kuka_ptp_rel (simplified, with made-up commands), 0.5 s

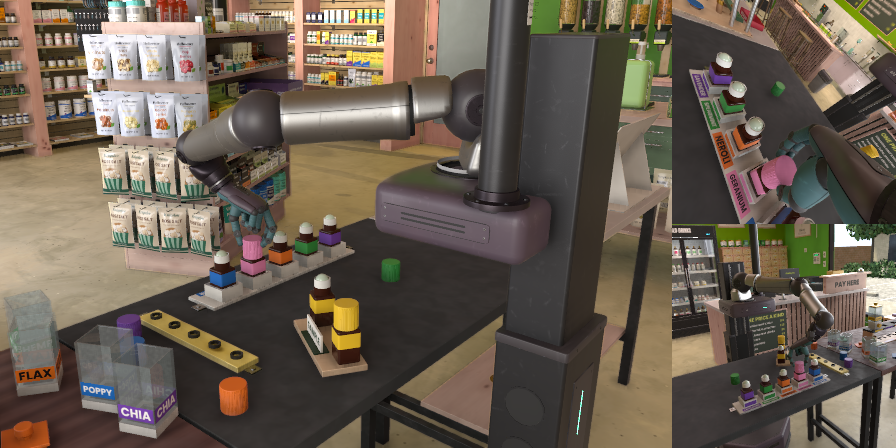R joints -36 94 -73 54 55 97 131, 579 28 112, 0 -1 -100, -83 -56 0, 32, tips 4 24 123, 25 68 125, 7 72 125, -10 43 56, -22 41 51. Torso joints 832. Base. Camera -442 946 582, 62 -73 -30, -76 -65 0

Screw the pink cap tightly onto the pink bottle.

PTP_REL {A1 -4.12, A2 0.08, A3 -0.80, A4 3.98, A5 -3.62, A6 -5.49, A7 -10.37}
GRIP(17.8)
SET_thumb({thumb_x 4.6, thumb_y 0.3, thumb_z -1.0})
SET_index({index_x -0.3, index_y 1.9, index_z 0.7})
